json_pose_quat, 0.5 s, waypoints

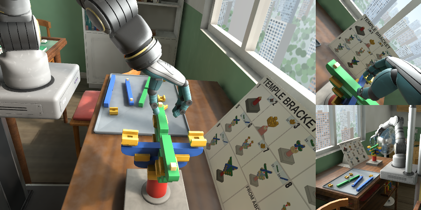R 466 -301 254, 1 -3 -100, 100 2 1, 27, tips 13 19 105, 20 59 106, 6 59 105. Base. Camera 398 -684 493, 11 85 -51, 99 -7 10
{"arm": {"position": [0.466, -0.301, 0.254], "rotation": [0.014, 0.701, 0.713, -0.005], "gripper": 0.027, "thumb": [0.013, 0.019, 0.105], "index": [0.020, 0.059, 0.106], "middle": [0.006, 0.059, 0.105]}, "base": [0.000, 0.000, 0.000]}

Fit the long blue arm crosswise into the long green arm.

{"arm": {"position": [0.473, -0.178, 0.252], "rotation": [0.010, 0.685, 0.728, -0.003]}}
